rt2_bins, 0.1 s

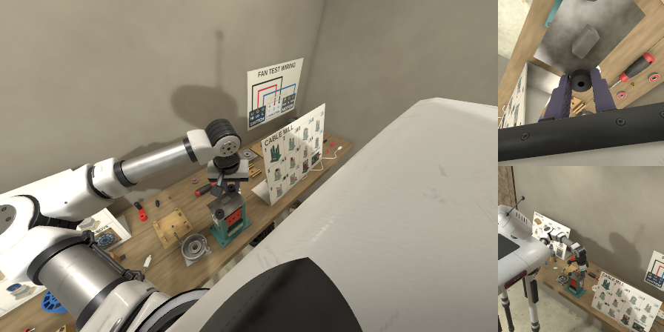R 527 -239 179, 13 -11 -99, 65 76 0, 26. Base. Camera 231 -54 608, 54 -48 -69, -66 -75 0

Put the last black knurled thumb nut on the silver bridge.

0 128 128 128 128 129 90 208 128 128 128
